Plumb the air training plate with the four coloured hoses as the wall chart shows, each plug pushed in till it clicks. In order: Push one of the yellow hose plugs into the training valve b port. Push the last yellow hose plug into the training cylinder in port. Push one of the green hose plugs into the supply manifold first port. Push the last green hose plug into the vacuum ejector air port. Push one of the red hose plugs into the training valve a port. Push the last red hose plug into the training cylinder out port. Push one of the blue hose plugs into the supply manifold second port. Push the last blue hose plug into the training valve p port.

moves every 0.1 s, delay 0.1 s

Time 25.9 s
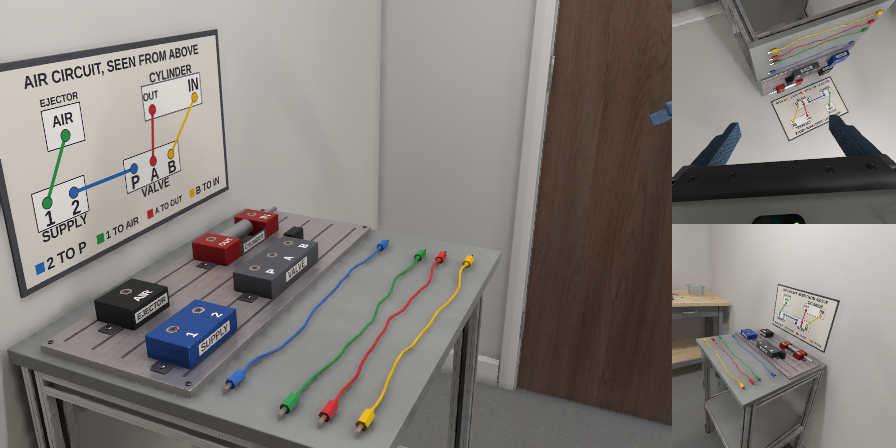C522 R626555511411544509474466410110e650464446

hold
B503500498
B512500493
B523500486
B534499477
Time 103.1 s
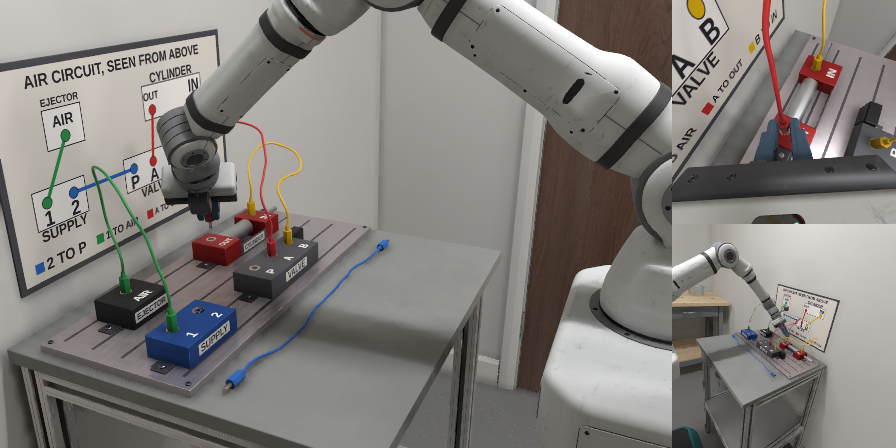C522 R443597516494574567600500509014e517498452

hold
hold
hold
R500507500
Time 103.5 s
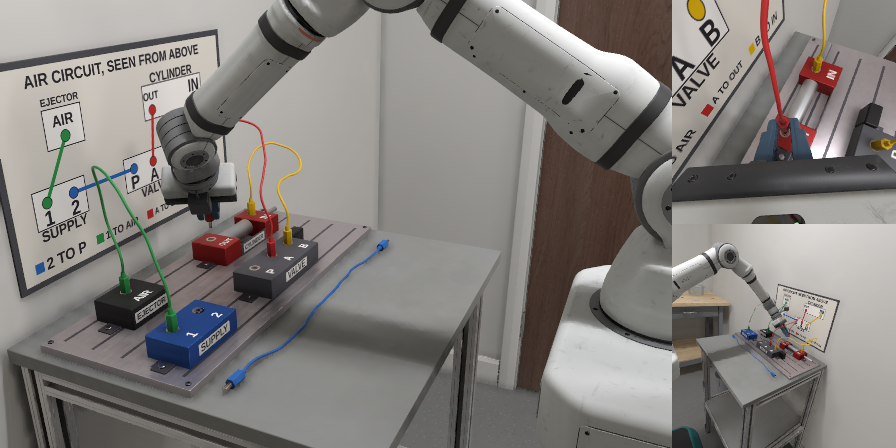C522 R443597516494574567600500509014e517498451

R500514500
R500515500
R500511500
R501509500
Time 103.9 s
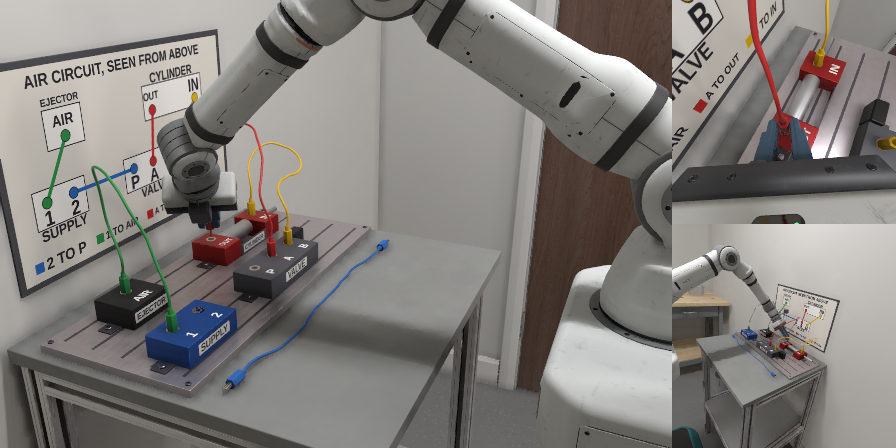C522 R442602516494574567600500509014e515501452

R501509500
hold
hold
R500504500
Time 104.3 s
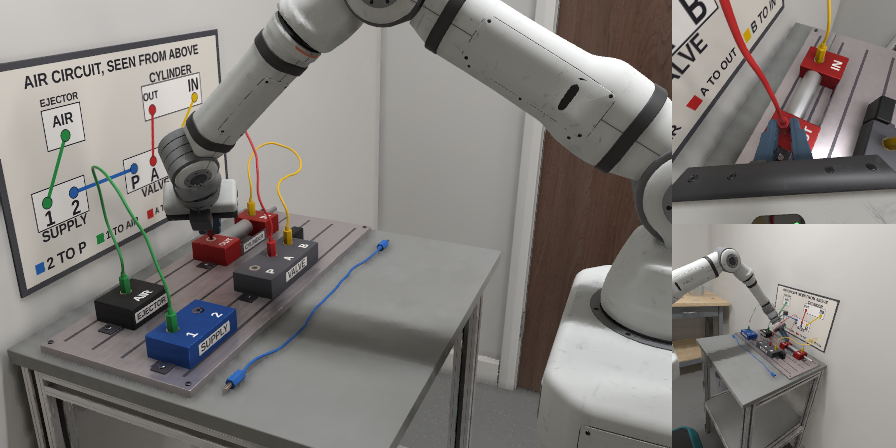C522 R442604516494573568600500509014e514502452

hold
hold
R500506500
R500510500
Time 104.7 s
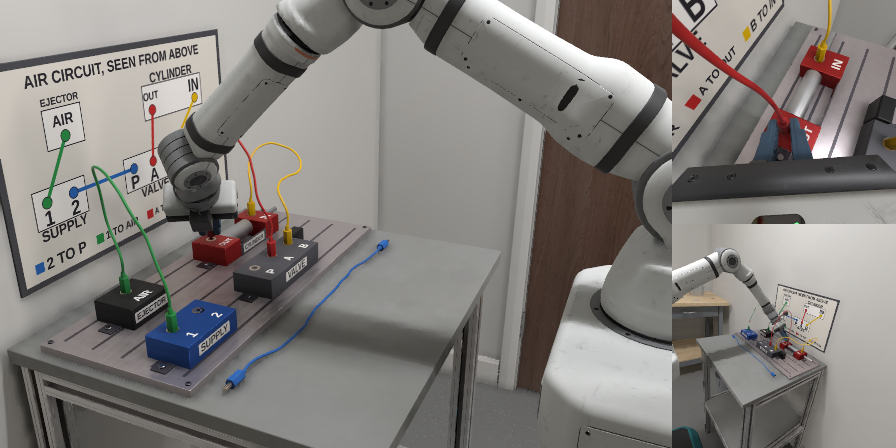C522 R442604516494574567600500509014e514503452

R500513500
R500515500
R500515500
R500510500
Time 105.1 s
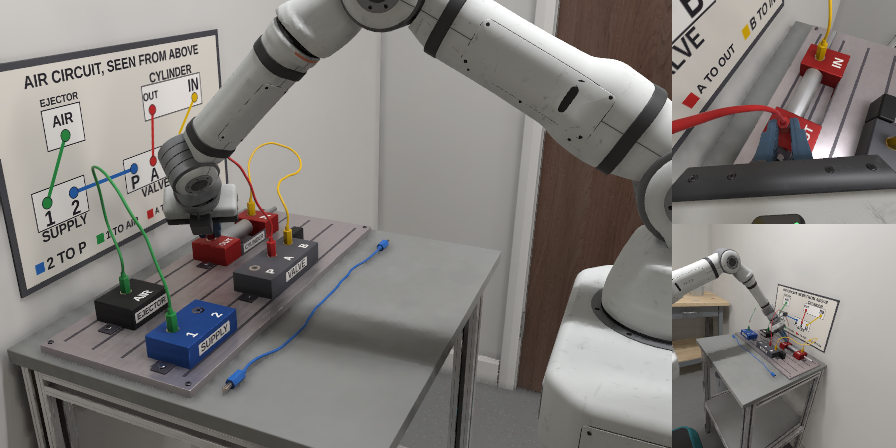C522 R442606516494573568600500509014e513504452

R500505500
R500500500
R500499499
hold
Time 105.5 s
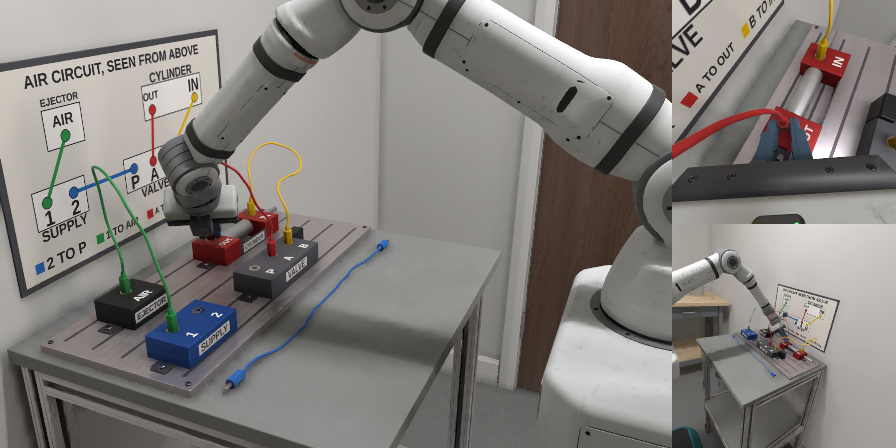C522 R442606516494574567600500509014e514504452

hold
R500499499499500500518
hold
hold
hold
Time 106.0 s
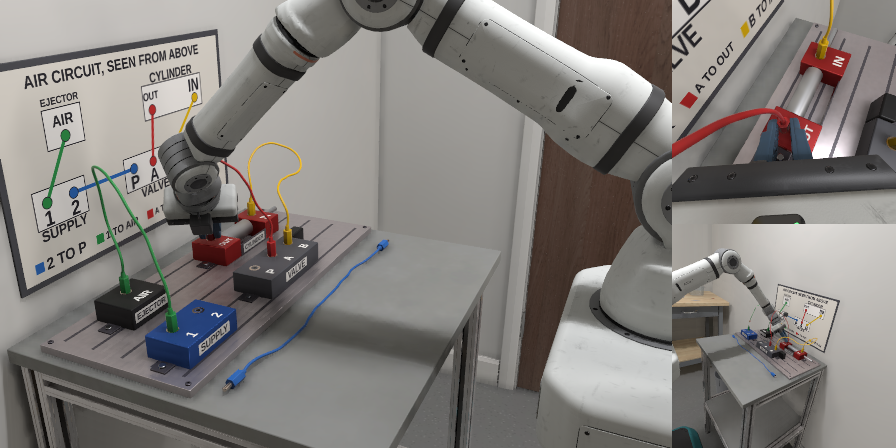C522 R442606516494574567600500509014e514503453

hold
hold
hold
hold
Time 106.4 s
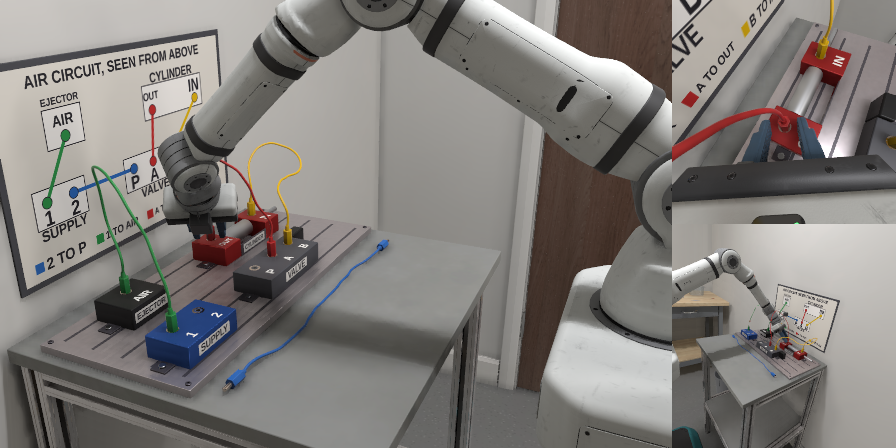C522 R442606515494574567600500509032e514503453

hold
hold
R501495489
R499490477
R493489464497501501500
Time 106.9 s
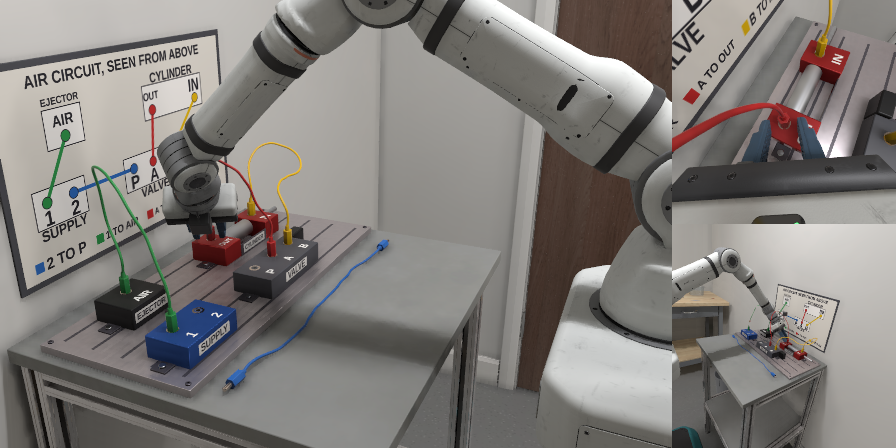C522 R442604511494574567600500509032e515501450

R489493458493502501500
R492495458488504503500
R501495461484505504500
R510493464481506504500
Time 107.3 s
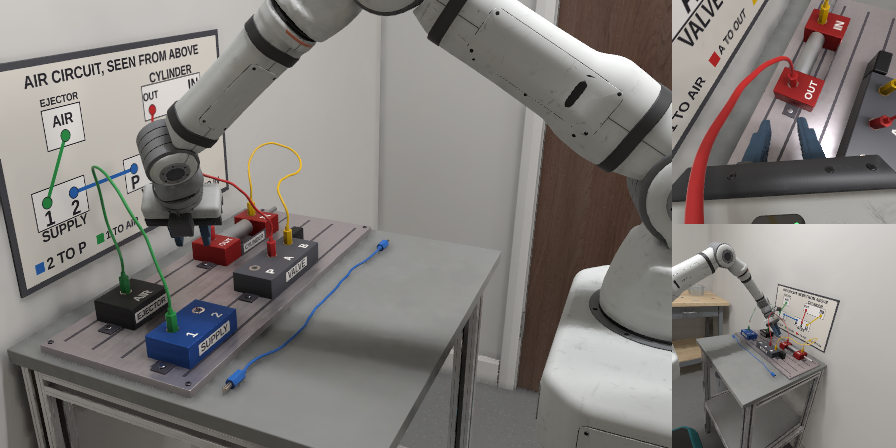C522 R440601494494583555600505504032e516497444

R515493466481506504500
R517493467481506504500
R517493467481506504500
R517492467481506504500
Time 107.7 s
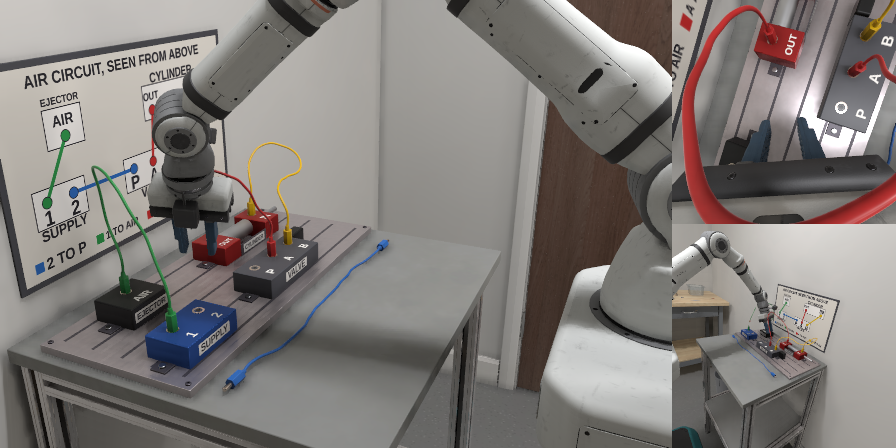C522 R446598480492595532599510494032e523488443

R517493466481506504500
R517493466481505504500
R516494466481505504500
R515496466481506503500
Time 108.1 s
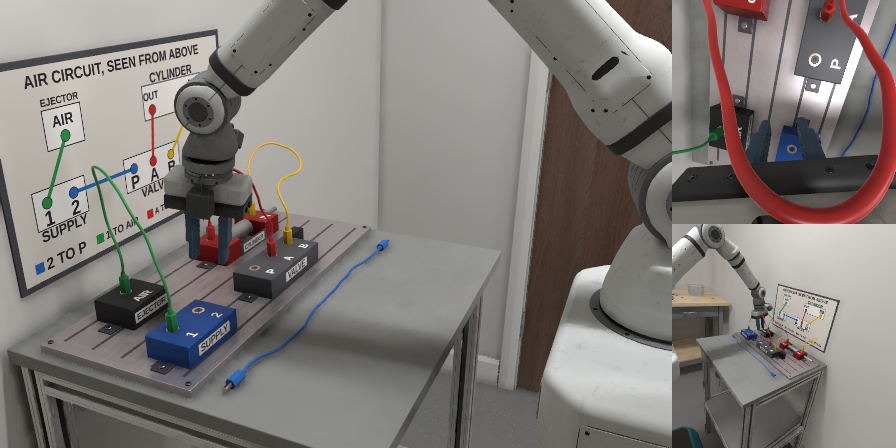C522 R453595466488599506598513483032e531480442

R514497465481506503500
R514498465481506504500
R514499465481506504500
R513500464481506504500
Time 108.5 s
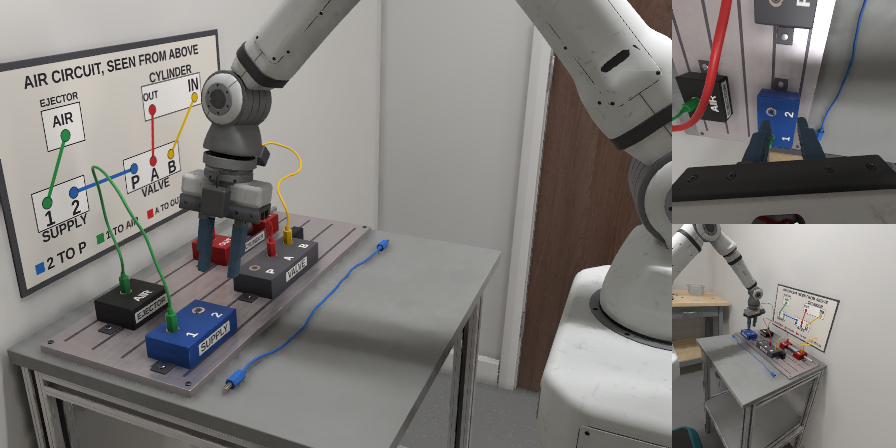C522 R458595451482597481595512471032e536476442

R512501464481506504500
R511502464481506504500
R511503465481505504500
R510508469481505504500
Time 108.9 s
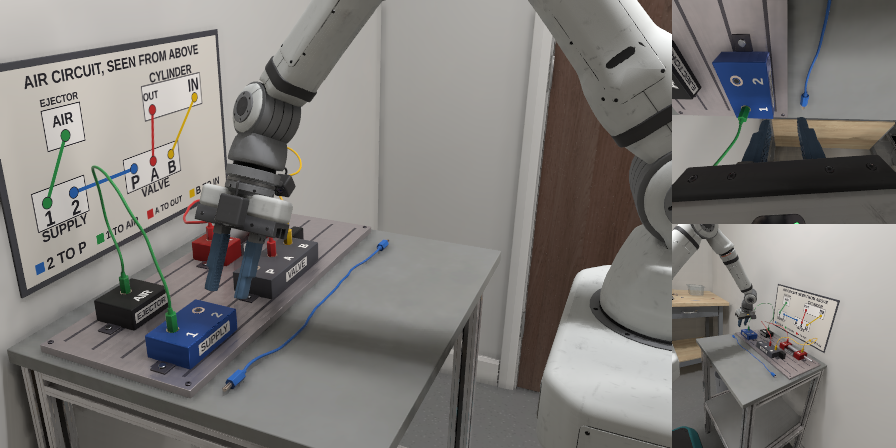C522 R463595436474587459592509461032e537475442

R508513474481506504500
R506519481481506504500
R504523487482505504500
R502525493487504503500
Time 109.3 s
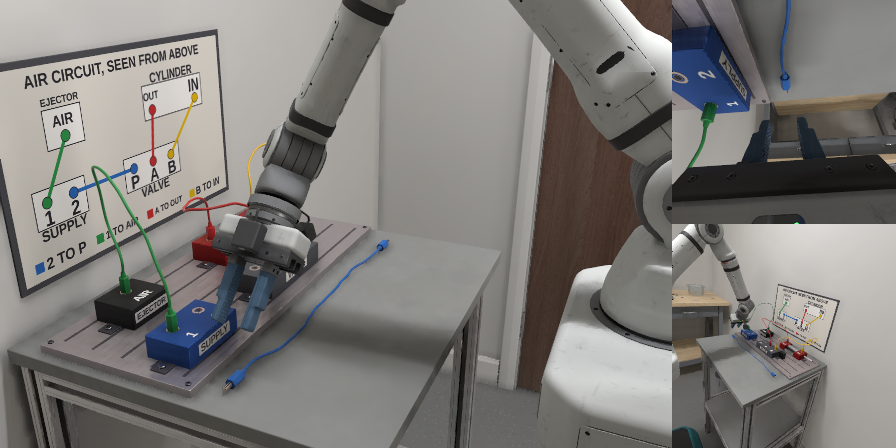C522 R466603428466572440588502453032e531481447

R501524497492503502500
R501516499
hold
R500500500
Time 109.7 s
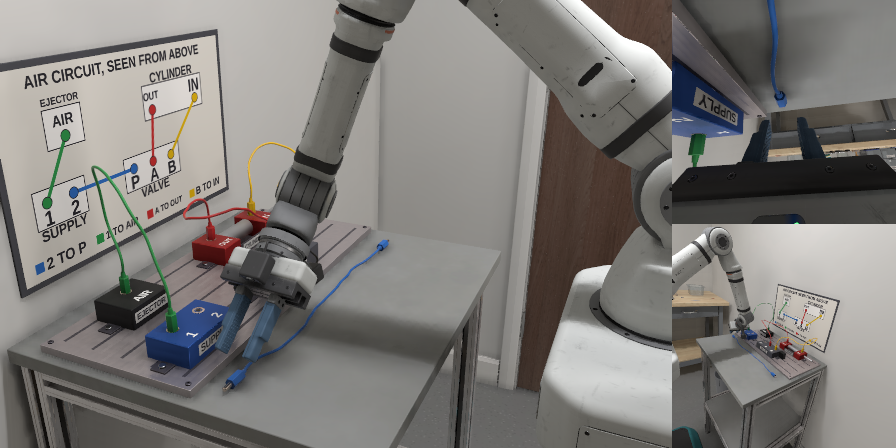C522 R466610427463567436587500450032e526487450

hold
hold
hold
R499508500500502500500
R498516499500505500500
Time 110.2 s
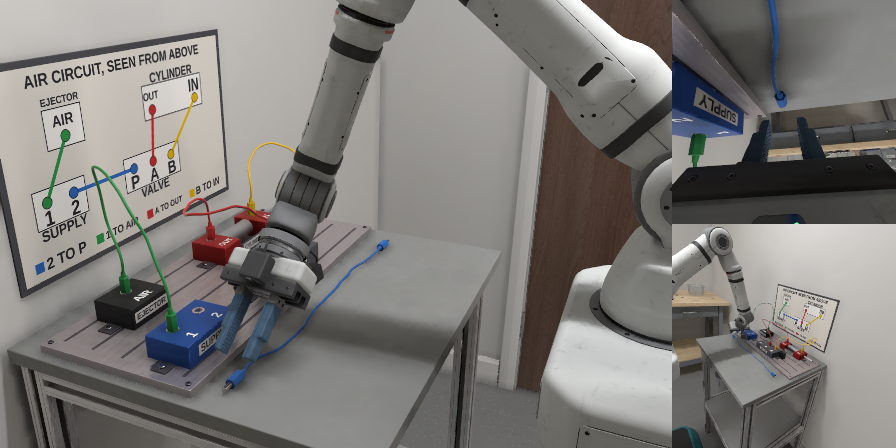C522 R466610427463567436587500450032e525488450

R498518499500505500500
R499514500500504500500
R500511500
R500510500
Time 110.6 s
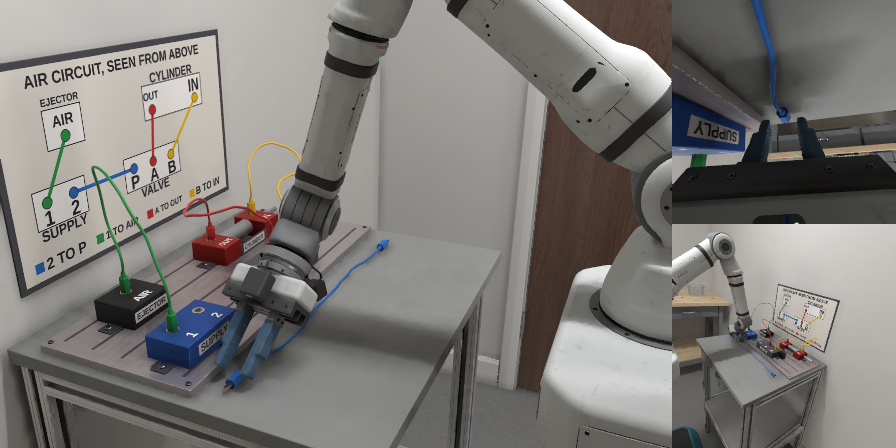C522 R465617427459567438583500445032e522492451

R500507500
hold
hold
R501502500500500499468
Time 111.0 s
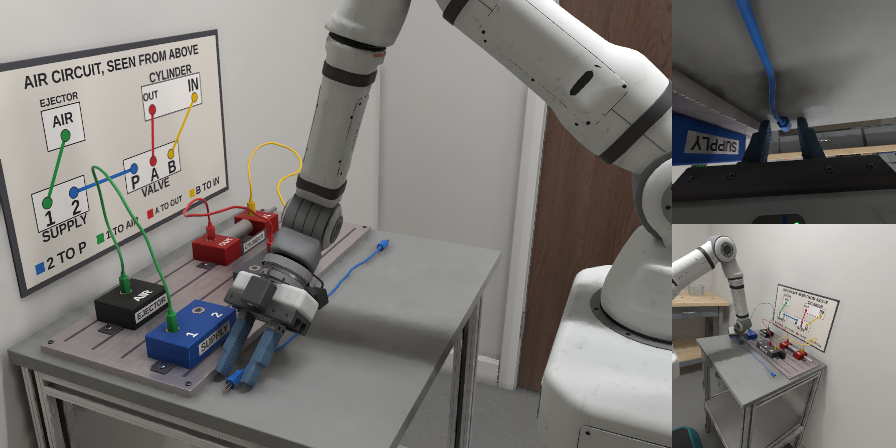C522 R465619427458566438583501445032e521493451

hold
hold
hold
hold
hold
